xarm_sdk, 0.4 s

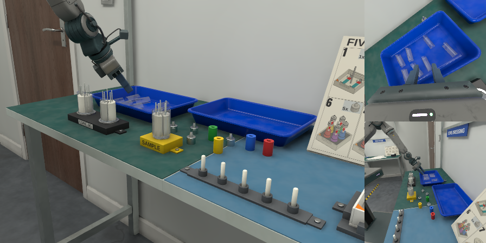R 618 245 90, 60 8 -80, -16 -96 -21, 33. Base. Camera 210 -678 304, 53 79 -31, 83 -55 2
arm.set_servo_cartesian([617.7, 245.0, 90.4, -164.9, -34.4, -17.8])
arm.set_gripper_position(256)
base.move(0.0, 0.0, 0.0)

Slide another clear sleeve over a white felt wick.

arm.set_servo_cartesian([626.5, 245.7, 55.8, -178.9, -35.0, 11.1])
base.move(0.1, 0.0, 0.0)
